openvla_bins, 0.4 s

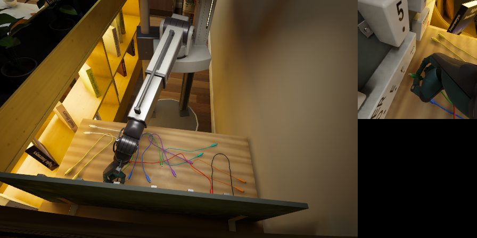R -277 298 802, 18 89 41, -97 8 25, 0, tips 18 36 105, 21 57 103, 7 32 69, -8 29 64, -17 31 56. Base. Camera 899, 9 -58 -81

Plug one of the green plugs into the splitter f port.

127 136 123 128 129 130 1 128 129 127 128 128 128 128 128 128 128 128 128 128 128 128 128 128 128
